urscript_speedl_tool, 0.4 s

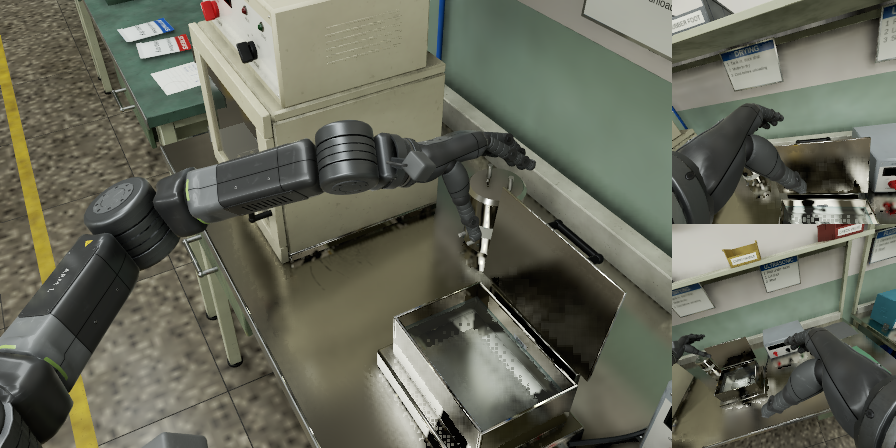R 28 407 199, 10 64 76, 99 -8 -6, 96, tips 15 -12 123, 21 106 124, 4 106 125, -13 107 122, -28 104 102. L 186 540 666, 63 78 -8, -62 44 -65, 96, tips 15 12 123, 21 -106 124, 4 -106 125, -13 -107 122, -28 -104 102. Camera 907, -3 65 76, 100 5 0

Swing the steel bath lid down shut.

speedl(in_tool([-0.001, 0.002, -0.001, 0.00, 0.00, 0.00]), a=5) # right
rq_move(0) # right
set_thumb([0.000, 0.000, 0.000]) # right
set_index([0.000, 0.000, 0.000]) # right
set_middle([0.000, 0.000, 0.000]) # right
set_ring([0.000, 0.000, 0.000]) # right
set_little([0.000, 0.000, 0.000]) # right
speedl(in_tool([0.107, -0.045, 0.065, 0.11, -0.39, 0.65]), a=5) # left
rq_move(0) # left
set_thumb([0.000, 0.000, 0.000]) # left
set_index([0.000, 0.000, 0.000]) # left
set_middle([0.000, 0.000, 0.000]) # left
set_ring([0.000, 0.000, 0.000]) # left
set_little([0.000, 0.000, 0.000]) # left
